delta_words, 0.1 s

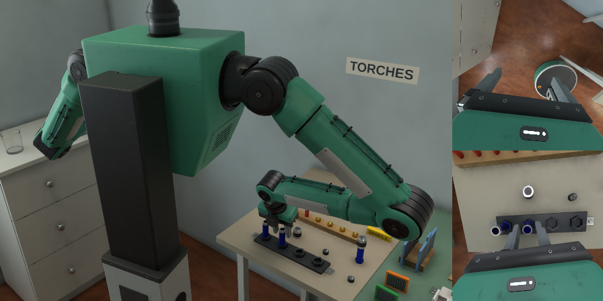R 145 812 1074, 19 95 27, 82 0 -57, 34. L -391 668 1564, 0 100 0, 89 0 -45, 110. Base. Camera 1661, -2 44 90, 100 4 0

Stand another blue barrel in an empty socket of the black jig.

R up 2 L right 0 tipaway 0 B500500500
